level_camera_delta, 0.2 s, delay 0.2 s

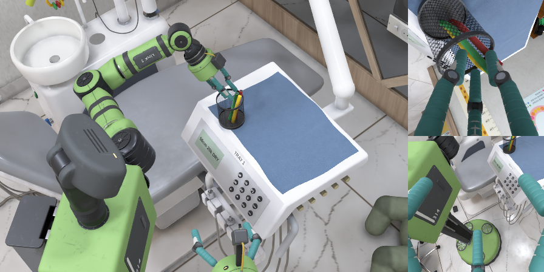R -75 1025 522, -27 37 89, 88 -28 38, 102. L -62 1310 1140, 53 82 -22, 69 -27 67, 26. Camera 2446, -8 80 60, 99 10 0

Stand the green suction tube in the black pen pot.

R500500500 L494478503500500500500
